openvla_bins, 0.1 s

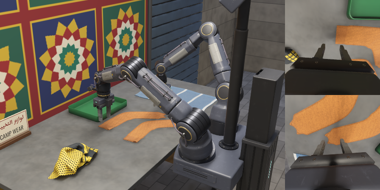R 100 54 2015, 0 92 39, -98 -8 19, 51. L -198 116 1858, -1 92 39, 61 -30 73, 49. Base. Camera 1714, 1 -92 -39

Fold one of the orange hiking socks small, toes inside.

130 129 132 128 117 123 119 128 127 137 127 129 128 113 128 128 128
